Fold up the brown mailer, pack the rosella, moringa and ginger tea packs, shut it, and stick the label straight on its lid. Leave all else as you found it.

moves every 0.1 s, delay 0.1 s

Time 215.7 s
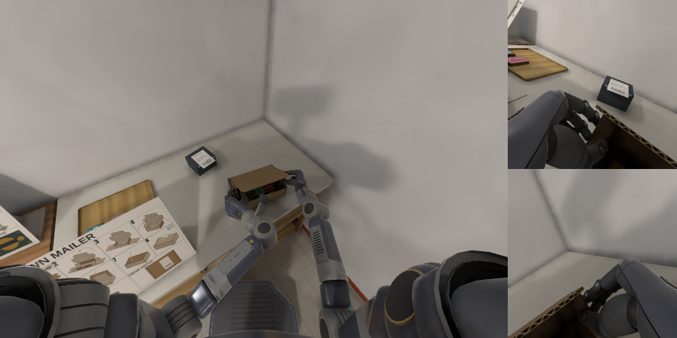C550 R533656363436553556557484581002t518536625i525555627m506551625r490543556l478542551e550637235 L484657341504554584598515486018t520468623i526431626m504438624r488443620l472437609e454636239

Rt496510497r500500501 Lt497503501i494501499
Ri498492497l500500501 Li496503499m500499500
Rt496509497r500499501 Lt499501500
Rr500499501 Lt499500500i498503500
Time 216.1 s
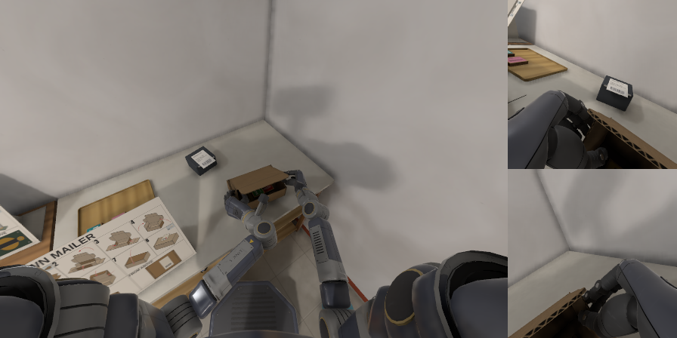C550 R533656362436553555556484581001t518536625i525555627m506549624r490543557l478542551e550637235 L484657341504554584598515486025t516473624i519431624m504434625r487434621l472431609e454636239

Rm500501500 Li499503500
Rr500500501l501499501 L501498496i500503500
L504491485i501503500
Ri499494498 L507484474500501500500i501503500
L509480468i501503500
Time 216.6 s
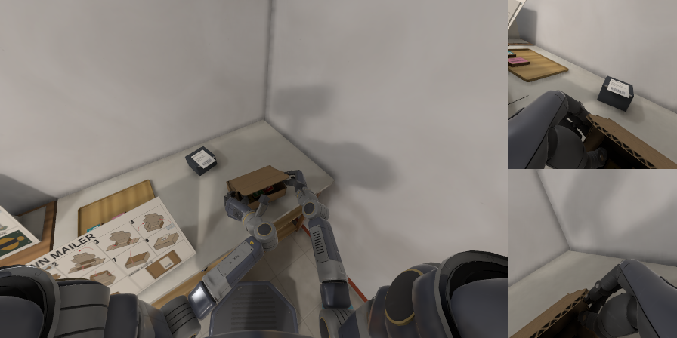C551 R533656362436553555556484581002t517535625i524553626m506550624r490542558l478541553e550637235 L484655338504554584598515486024t515473624i518433625m504434625r487434621l472431609e453637239

R498503499499499499500 L503481467500501501500i501502500
L485487470500502502500i502499501
L471492476499503505500
L471492486495503508500
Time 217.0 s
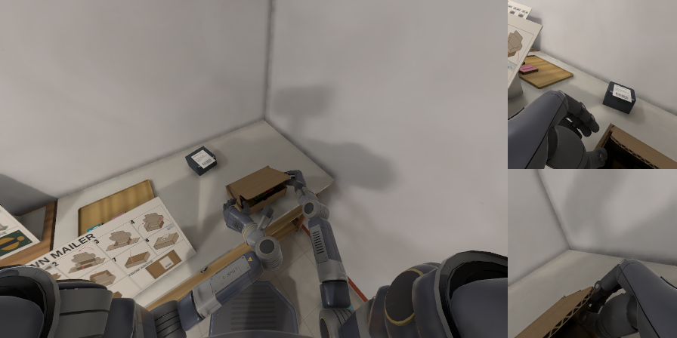C550 R532656362435553555556484581001t517535625i525553626m506550624r490542558l478541553e550637235 L484648325505555584597517483023t515473624i520435625m504434625r487434621l472431609e443637237

L478491496491502511500
L487490503489502512500
L495489507488502513500
Rt498510497 L499489509488501513500
